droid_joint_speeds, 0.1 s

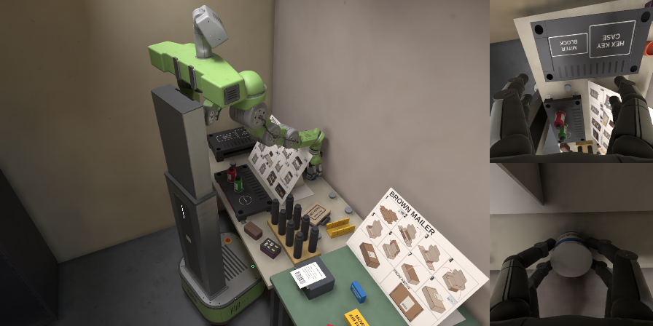R joints -7 35 10 25 24 -82 -44, 591 -134 755, 0 0 -100, 27 96 0, 45, tips 18 -30 146, 18 30 147, -18 31 147, -18 -30 147. L joints 30 -35 85 65 117 152 -118, 385 372 1000, 0 0 -100, 91 -43 0, 126, tips 18 74 147, 18 -74 147, -18 -74 147, -18 74 147. Torso joints 793. Base. Camera -624 -1076 2022, 48 62 -62, 78 -63 -3

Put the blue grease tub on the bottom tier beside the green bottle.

[0.00, 0.00, 0.00, 0.00, 0.00, 0.00, 0.00, 0.77, 0.000, 0.012, -0.009, 0.000, -0.036, -0.018, 0.000, -0.036, -0.019, 0.000, 0.036, -0.018, 0.00, 0.00, 0.00, 0.00, 0.00, 0.00, 0.00, 0.00, 0.000, 0.000, 0.000, 0.000, 0.000, 0.000, 0.000, 0.000, 0.000, 0.000, 0.000, 0.000, 0.000, 0.000, 0.000, 0.00]
